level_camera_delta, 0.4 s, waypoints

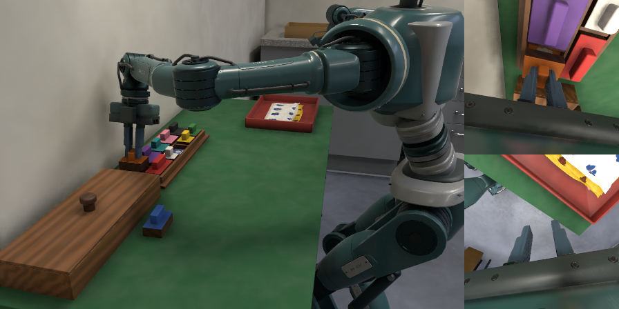R 338 350 1460, 0 100 0, -55 0 83, 31. L -242 421 986, -6 97 -25, 97 0 -25, 15. Base. Camera 490, 0 40 92, 100 0 0

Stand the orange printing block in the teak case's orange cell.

R500500500 L500511501500500500485 B500500500
